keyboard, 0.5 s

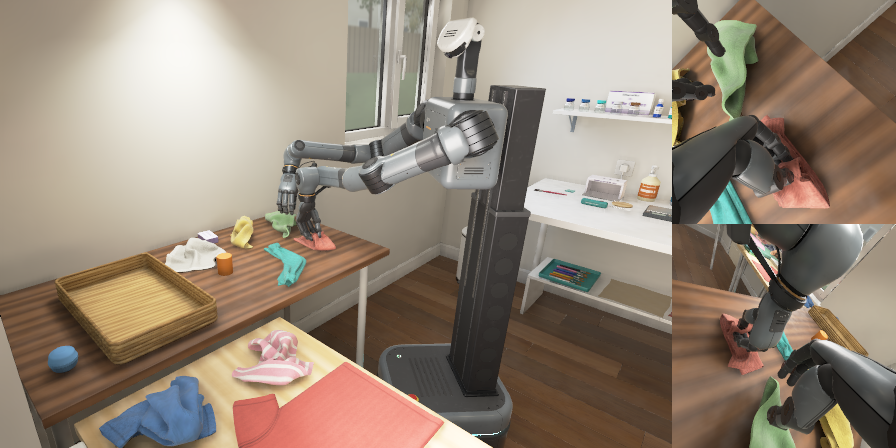R -166 538 1560, 0 100 -1, -16 -1 -99, 40, tips 17 18 124, 26 76 124, 6 75 125, -15 75 121. L -58 599 1440, 44 78 -44, 55 -62 -55, 2, tips 15 -37 123, 24 -55 124, 6 -56 124, -13 -51 121. Base. Camera 1378, 1 36 93, 100 -2 0

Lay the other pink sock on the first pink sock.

L> a7 f7 w6 i13 j14 z15 thumb -2 23 7 index 1 -17 4 middle 0 -10 2 ring -1 -11 0
